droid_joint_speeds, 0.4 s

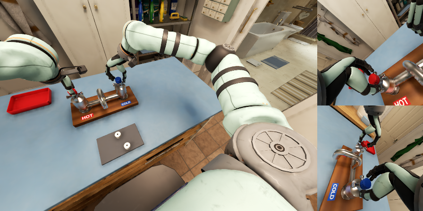R joints 88 58 -62 96 111 -71 22, 559 -96 147, 0 -1 -100, 58 82 -1, 36, tips 13 15 104, 20 64 105, 6 64 105. L joints 116 50 -96 104 96 -86 118, 559 83 147, -1 1 -100, -99 -17 0, 36, tips 12 -15 104, 20 -64 105, 5 -64 105. Torso joints 211. Base. Camera 149 -42 465, 49 -36 -79, -49 -87 8

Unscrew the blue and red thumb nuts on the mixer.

[0.52, -0.10, -0.61, 0.38, -0.77, -0.73, 3.08, 0.55, 0.000, 0.000, 0.000, 0.000, 0.000, 0.000, 0.000, 0.000, 0.000, -0.58, 0.36, 0.59, -0.12, 0.27, 1.03, -2.99, 0.55, 0.000, 0.000, 0.000, 0.000, 0.000, 0.000, 0.000, 0.000, 0.000, 0.000, 0.000, 0.000, 0.000]
